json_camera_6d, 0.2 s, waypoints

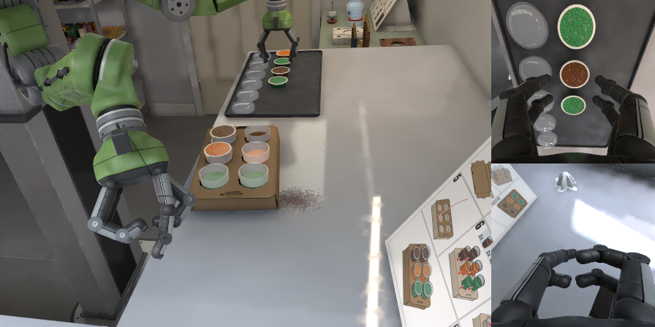R -112 106 510, 31 94 -16, -93 27 -23, 0, tips 0 0 147, 18 11 108, -18 11 108, -18 -11 108. L 108 -349 1325, 8 83 56, 98 2 -18, 65, tips 19 40 147, 18 -41 147, -18 -41 147, -18 41 147. Base. Camera 545, -9 -82 -56
{"right": {"position": [-0.112, 0.106, 0.510], "rotation": [0.175, -0.221, -0.959, -0.934, 0.270, -0.233], "gripper": 0.000, "thumb": [0.000, 0.000, 0.147], "index": [0.018, 0.011, 0.108], "middle": [-0.018, 0.011, 0.108], "ring": [-0.018, -0.011, 0.108]}, "left": {"position": [0.108, -0.349, 1.325], "rotation": [0.162, -0.562, 0.811, 0.983, 0.022, -0.182], "gripper": 0.065, "thumb": [0.019, 0.040, 0.147], "index": [0.018, -0.041, 0.147], "middle": [-0.018, -0.041, 0.147], "ring": [-0.018, 0.041, 0.147]}, "base": [0.000, 0.000, 0.000]}

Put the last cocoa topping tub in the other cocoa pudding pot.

{"right": {"position": [-0.112, 0.106, 0.510], "rotation": [0.174, -0.220, -0.960, -0.935, 0.270, -0.232], "gripper": 0.000, "thumb": [0.000, 0.000, 0.147], "index": [0.018, 0.011, 0.109], "middle": [-0.018, 0.011, 0.108], "ring": [-0.018, -0.011, 0.108]}, "left": {"position": [0.111, -0.350, 1.335], "rotation": [0.162, -0.571, 0.805, 0.983, 0.017, -0.186], "gripper": 0.066, "thumb": [0.019, 0.041, 0.147], "index": [0.018, -0.040, 0.147], "middle": [-0.018, -0.040, 0.147], "ring": [-0.018, 0.041, 0.147]}, "base": [0.000, 0.000, 0.000]}
